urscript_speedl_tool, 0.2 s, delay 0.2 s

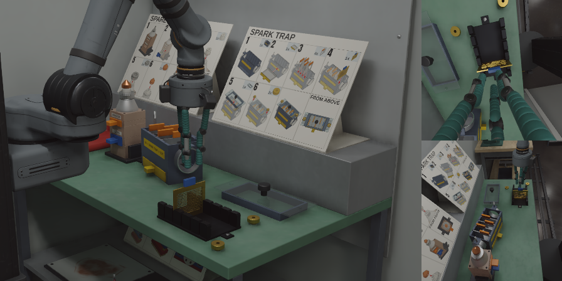R -44 477 1438, 0 100 0, -30 0 -95, 25. Camera 625, 0 29 96, 100 -1 0

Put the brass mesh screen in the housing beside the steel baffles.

speedl(in_tool([0.000, 0.000, 0.000, 0.00, 0.00, 0.00]), a=5)
rq_move(205)
